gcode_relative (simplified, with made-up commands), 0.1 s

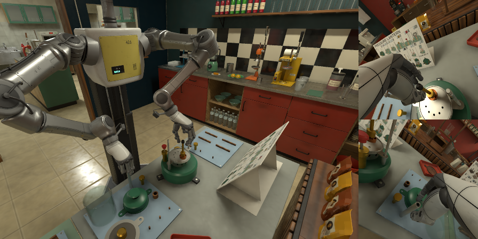R 423 -243 121, 1 0 -100, 100 0 1, 15, tips 15 28 134, 17 73 135, 7 47 80, -11 43 71. L 548 1 212, -1 -2 -100, -90 -43 1, 26, tips 15 -30 134, 26 -72 135, 7 -72 135, -11 -43 72. Base. Camera 980 -506 700, -59 65 -48, 74 67 0

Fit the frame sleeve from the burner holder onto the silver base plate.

T1 G91 G1 X0.0 Y0.0 Z0.0 A0.0 B0.0 C0.0 S15.1
T2 G91 G1 X-0.3 Y-0.8 Z0.5 A0.1 B-0.2 C6.2 S25.8
